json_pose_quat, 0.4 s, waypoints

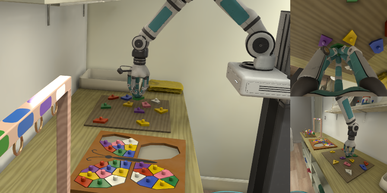R 581 -99 844, 0 0 -100, -45 -89 0, 8, tips 0 -12 146, 12 -4 146, 7 10 146, -7 10 146, -11 -4 146. Base. Camera 493 1521 1313, 3 -96 -28, -100 -5 7
{"arm": {"position": [0.581, -0.099, 0.844], "rotation": [0.001, 0.973, -0.231, -0.002], "gripper": 0.008, "thumb": [0.000, -0.012, 0.146], "index": [0.012, -0.004, 0.146], "middle": [0.007, 0.010, 0.146], "ring": [-0.007, 0.010, 0.146], "little": [-0.011, -0.004, 0.146]}, "base": [0.000, 0.000, 0.000]}

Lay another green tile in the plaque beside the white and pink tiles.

{"arm": {"position": [0.592, 0.053, 0.844], "rotation": [-0.001, 0.965, -0.261, -0.002], "gripper": 0.000, "thumb": [0.000, 0.000, 0.139], "index": [-0.004, 0.002, 0.135], "middle": [-0.003, -0.005, 0.135], "ring": [0.003, -0.005, 0.135], "little": [0.006, 0.002, 0.135]}}
